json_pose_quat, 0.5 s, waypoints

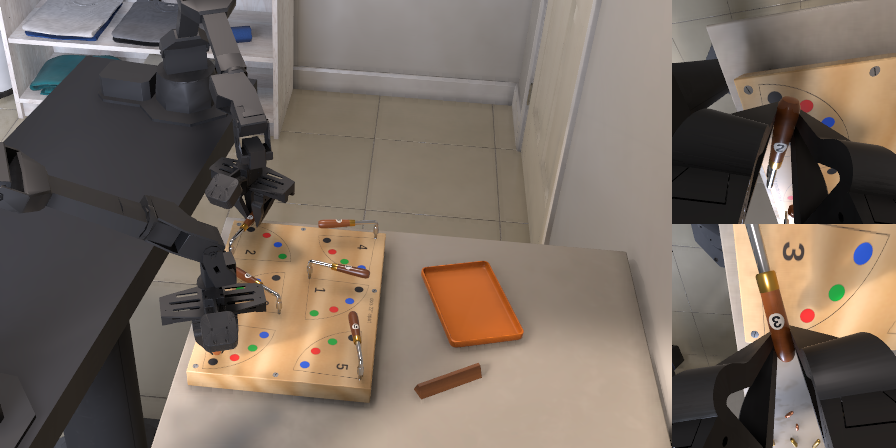R 375 -259 32, 1 1 -100, 90 43 1, 12. L 335 63 27, 0 1 -100, 97 -26 0, 11. Camera 742 -1190 1034, -16 78 -61, 97 22 3
{"right": {"position": [0.375, -0.259, 0.032], "rotation": [0.000, -0.531, -0.847, -0.007], "gripper": 0.012}, "left": {"position": [0.335, 0.063, 0.027], "rotation": [0.002, -0.794, -0.607, -0.002], "gripper": 0.011}}

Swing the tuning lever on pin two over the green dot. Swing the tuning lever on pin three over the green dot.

{"right": {"position": [0.403, -0.240, 0.032], "rotation": [0.004, -0.356, -0.935, -0.003], "gripper": 0.009}, "left": {"position": [0.376, 0.041, 0.026], "rotation": [-0.001, -0.932, -0.361, -0.001], "gripper": 0.008}}
